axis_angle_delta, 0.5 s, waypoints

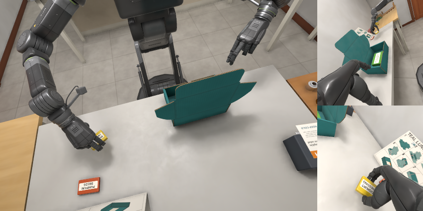R 521 -333 880, 0 -1 -100, 84 54 0, 44, tips 15 14 124, 24 74 125, 6 74 126, -10 42 57, -22 41 51. L 321 299 947, 11 -15 -98, -57 80 -19, 96, tips 15 13 123, 23 -102 126, 6 -106 126, -10 -40 66, -21 -39 60. Base. Camera 763 -57 1467, -49 -1 -87, 20 97 -12

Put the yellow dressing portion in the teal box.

right position: -4.4 12.2 1.7; rotation: 0.09 0.05 -0.99 7.1; gripper: 3.0; thumb: 0.1 1.2 -0.1; index: -0.1 -0.6 -0.1; middle: 0.0 -0.6 -0.1; ring: 0.0 0.2 -0.1; little: 0.0 0.0 0.0
left position: 0.0 0.0 0.0; rotation: 0.25 -0.96 0.11 0.1; thumb: 0.0 0.0 0.1; index: 0.0 -0.4 -0.2; middle: 0.0 0.0 0.0; ring: 0.0 0.0 0.0; little: 0.0 0.0 0.1
base: 0.0 0.0 0.0
